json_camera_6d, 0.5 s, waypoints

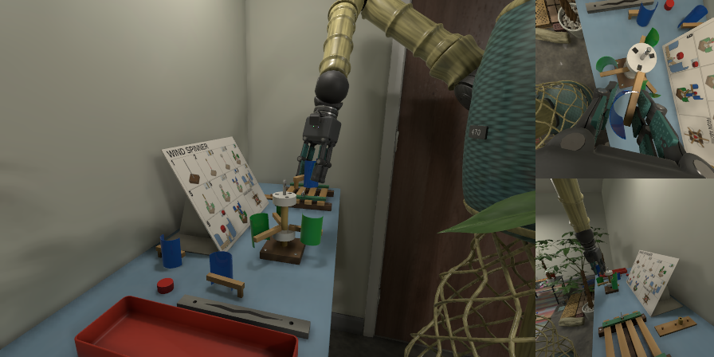R 114 -13 683, -23 97 0, -70 -16 69, 34. Base. Camera 344, 0 -97 -23
{"arm": {"position": [0.114, -0.013, 0.683], "rotation": [-0.672, -0.160, -0.723, -0.704, -0.165, 0.691], "gripper": 0.034}, "base": [0.000, 0.000, 0.000]}

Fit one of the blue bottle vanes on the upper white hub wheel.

{"arm": {"position": [0.101, -0.010, 0.673], "rotation": [-0.682, -0.168, -0.711, -0.698, -0.140, 0.703], "gripper": 0.032}, "base": [0.000, 0.000, 0.000]}
